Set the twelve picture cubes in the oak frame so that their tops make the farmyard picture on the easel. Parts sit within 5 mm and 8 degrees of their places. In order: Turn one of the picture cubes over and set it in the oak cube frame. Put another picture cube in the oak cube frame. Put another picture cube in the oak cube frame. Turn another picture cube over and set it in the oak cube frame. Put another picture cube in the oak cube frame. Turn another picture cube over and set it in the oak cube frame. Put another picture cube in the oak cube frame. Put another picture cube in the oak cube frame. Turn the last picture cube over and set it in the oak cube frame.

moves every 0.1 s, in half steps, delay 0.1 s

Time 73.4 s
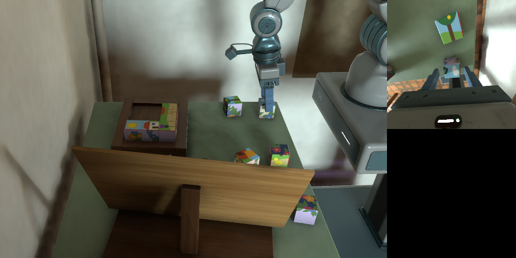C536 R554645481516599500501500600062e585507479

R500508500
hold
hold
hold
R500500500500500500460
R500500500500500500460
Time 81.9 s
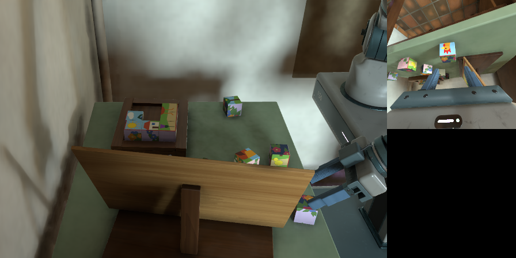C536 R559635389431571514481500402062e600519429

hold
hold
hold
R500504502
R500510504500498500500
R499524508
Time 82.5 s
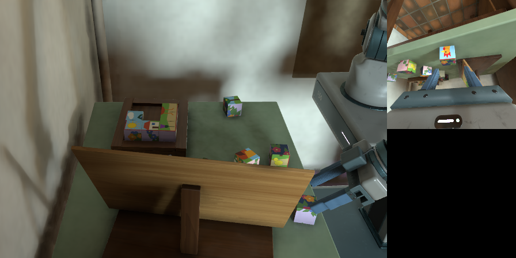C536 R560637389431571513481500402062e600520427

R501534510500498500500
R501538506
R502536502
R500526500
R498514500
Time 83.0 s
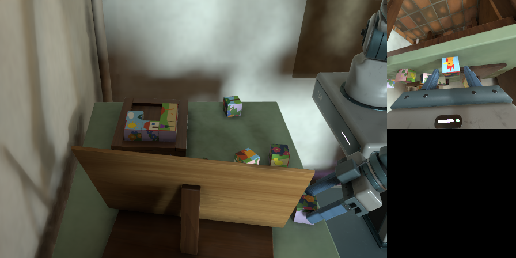C536 R560646390430571513482500402062e599525422

hold
R500502500
hold
hold
R500500502500500500460
R500500502500500500460
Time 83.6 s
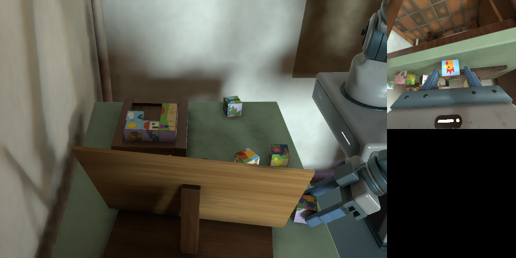C536 R560647390430571512482500402062e599526421

R500498500500500500460
R500498500500500500490
R500498500500500500490
R500490502500500500490
R500478502500500498500
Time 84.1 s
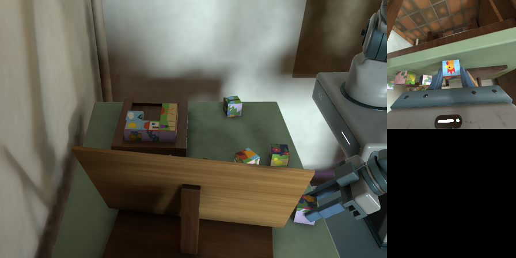C536 R560647390430571512483500402039e599526421

R495454511499500494500
R487438525496502485500
R479444544493506473500
R469460559494506463500
R464480566493506459500
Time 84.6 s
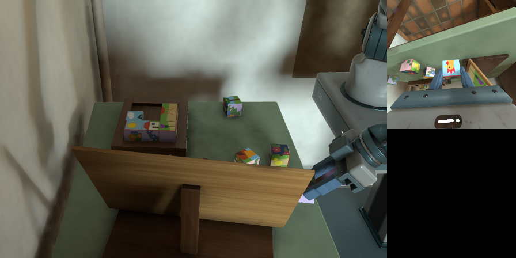C536 R557636395439579512480500402039e598515436

R465492568491508459500
R468498565491508459500
R468498561491506461500
R467500558490506465500
R469500559488506464500
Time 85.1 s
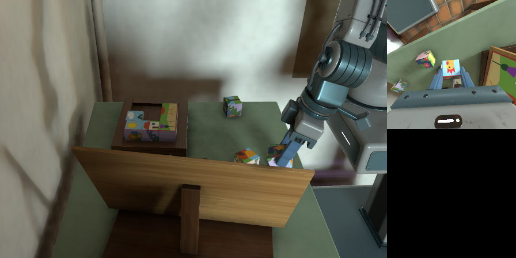C536 R548633413474596508474501403039e590508458

R470502561488506462500
R468500563488506462500
R466502566487508460500
R463502574485508456500
R457504587482508447500
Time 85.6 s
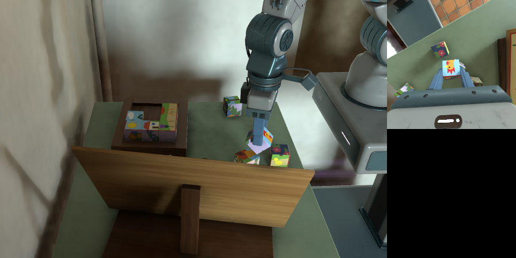C536 R539633429509600497467500406039e577511475

R452506597479510443500
R450516599477510443500
R455526589476510447500
R467540569483508460500
R480548546489504472500
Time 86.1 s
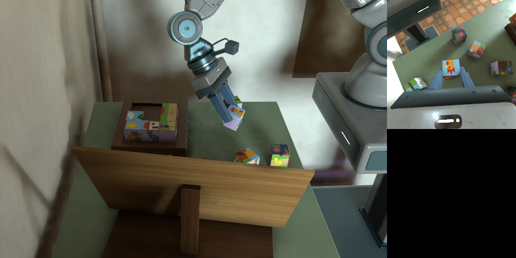C536 R526635453555580475459499409039e553531500

R491546521495502487500
R497540508498500496500
R500526500
R500514498
hold
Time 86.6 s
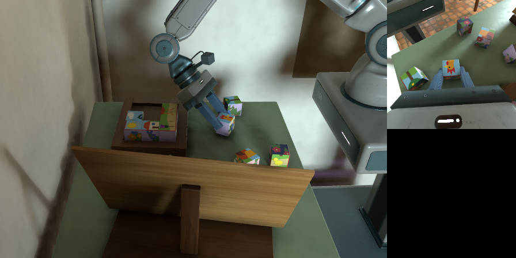C536 R523646460564570469457500410039e544545505

R500500500
hold
hold
R500500500500500500523
hold
hold
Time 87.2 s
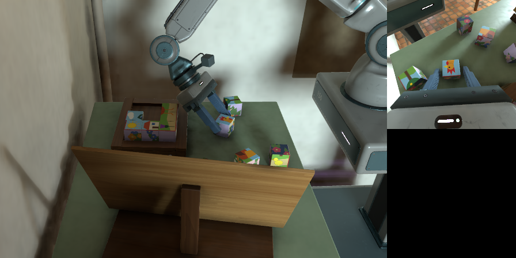C536 R523647459564570469457500410062e544545505

hold
R500498500500502500500
R500490500502506502500
R500478500503510504500
R502460500507524511500
R500450500512542518500
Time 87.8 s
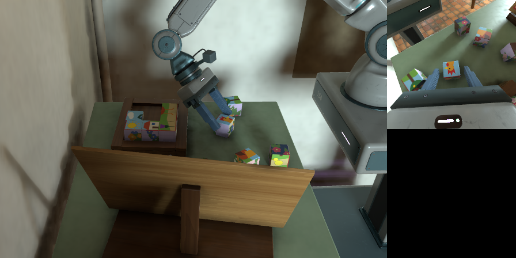C536 R523643459560573467451500413062e546542506

R502458500517556522500
R500478500523566525500
R500490500527572523500
R500496500530574518500
R500498500533572514500
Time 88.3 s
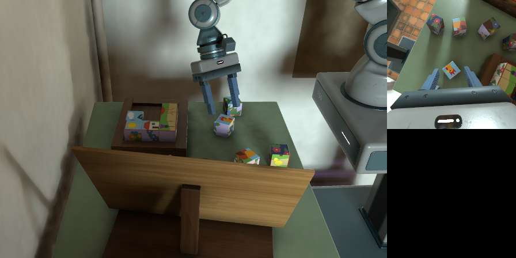C536 R524636459520590460411501455062e566520503

R500498500535570510500
R500500498534566504500
R498504498530562500500
R500514500529556497500
R500524500525550495500
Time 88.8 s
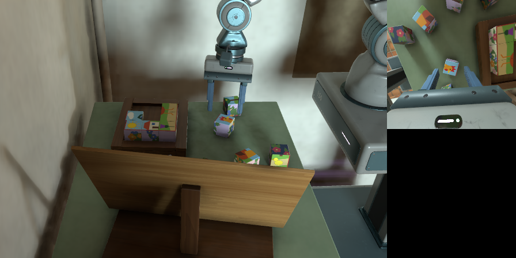C536 R523637459498599486401500517062e578510484

R500536498519540494500
R500542500515530496500
R500532500508516497500
R500520500502506498500
hold
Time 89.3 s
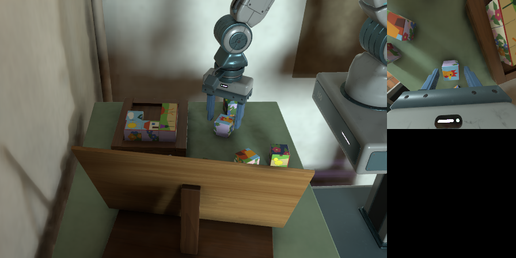C536 R524646459500600500410500543062e573514471

hold
hold
hold
R500500500500500500460
R500500500500500500460
R500500500500500500460
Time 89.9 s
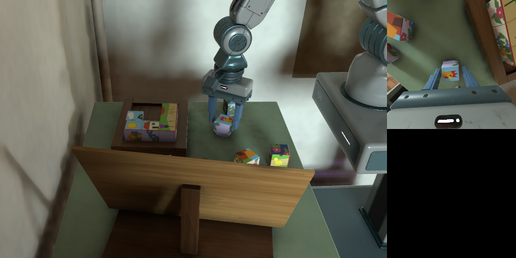C536 R524646459500600500410500544040e572514471

R500500500500500500490
R500498500500500500490
R500490500500500500490
R498478500
R490456501500496500500
R475436503500494500500
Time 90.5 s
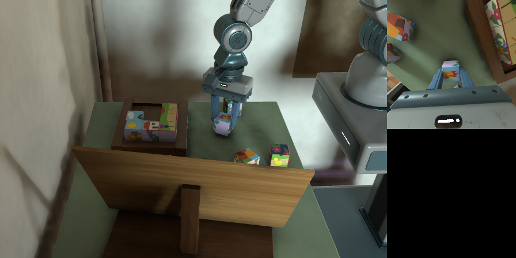C536 R523644459500600500410500544039e574513472

R447432508500488500500
R416446510500480498500
R388470512500474498500e447532502
R374488513500472500500e427548501
R368498512502470502500
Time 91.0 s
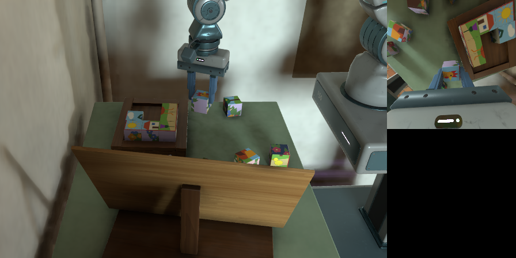C536 R505630461501600500405501530039e572514474

R369500514502472502500
R386500512500474502500
R408500511500478502500
R443500505500486502500
R471500503
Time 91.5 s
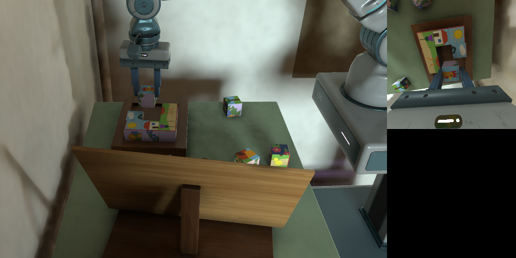C536 R473629464501600500400501505039e551531477

R490500501
R498500502500500500500
R500500500
hold
hold
R498504500
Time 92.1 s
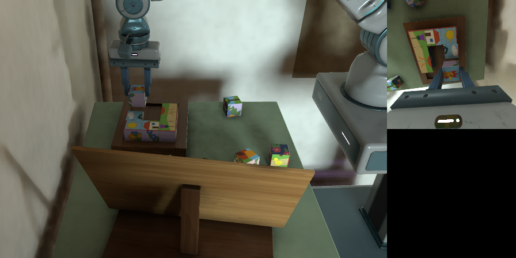C536 R470630465500600500400500502039e549534477

R496510500498500498500
R498516500
R500520500
R500524496
R500526496
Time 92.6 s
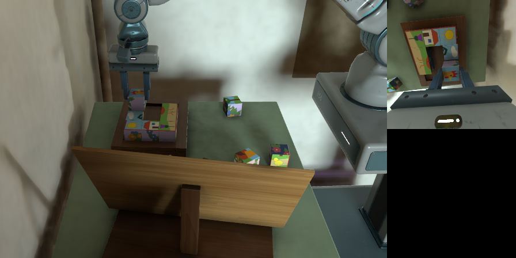C536 R469633464501600499400501502039e547536477

R500524496
R500520496
R498520498
R498520498
R496514498
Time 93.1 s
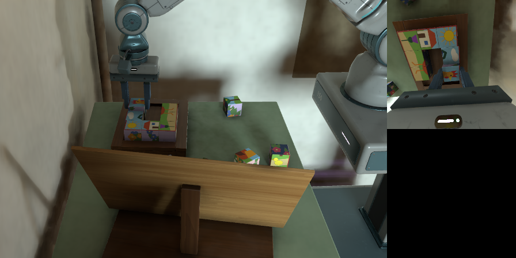C536 R469639464501600499400501502039e545539477

R494508499
R494504499
R498504498
R498502498500500502500
R498502498
